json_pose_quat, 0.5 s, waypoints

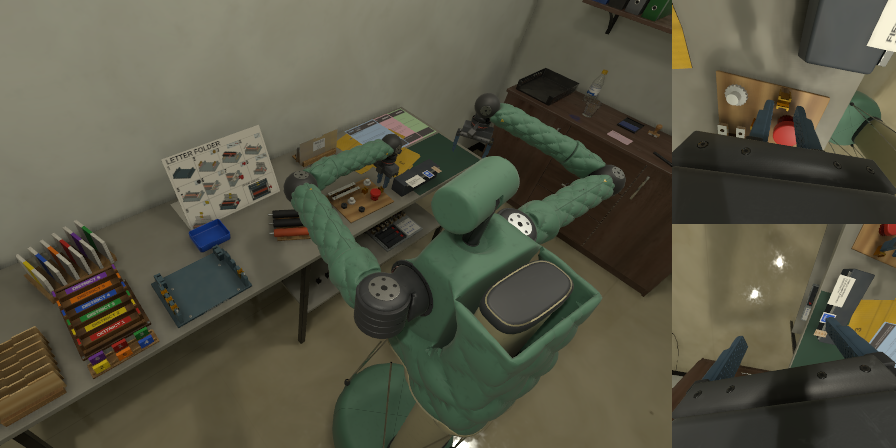R 489 -550 1109, 0 0 -100, 83 56 0, 110. L 710 -336 864, 0 0 -100, -100 -7 0, 29. Base. Camera -277 705 2052, 53 -44 -72, -55 -83 9
{"right": {"position": [0.489, -0.550, 1.109], "rotation": [0.002, -0.471, -0.882, 0.001], "gripper": 0.110}, "left": {"position": [0.710, -0.336, 0.864], "rotation": [0.002, -0.730, 0.683, 0.000], "gripper": 0.029}, "base": [0.000, 0.000, 0.000]}

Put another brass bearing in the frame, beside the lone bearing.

{"right": {"position": [0.489, -0.550, 1.108], "rotation": [0.003, -0.471, -0.882, 0.000]}, "left": {"position": [0.711, -0.335, 0.833], "rotation": [-0.001, -0.730, 0.683, 0.002]}}
